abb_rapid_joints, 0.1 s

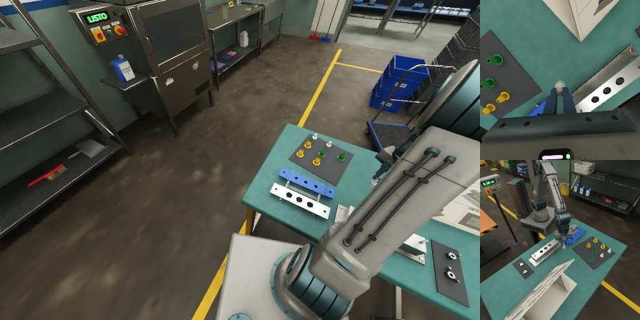R joints 28 23 -13 109 7 49 16, 433 -289 144, 1 0 -100, -86 -51 -1, 11. Torso joints 563. Base. Camera -2 163 688, 62 11 -78, 17 -98 0
MoveAbsJ [27.6,23.2,-12.6,108.5,6.8,48.6,15.5], vmax, fine, tool0;
g_MoveTo 10.7;
Set_torso [563.0];
Set_base [0.0,0.0,0.0];

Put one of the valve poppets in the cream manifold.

MoveAbsJ [32.5,20.4,-14.0,113.1,6.7,47.0,9.1], vmax, fine, tool0;
g_MoveTo 6.1;
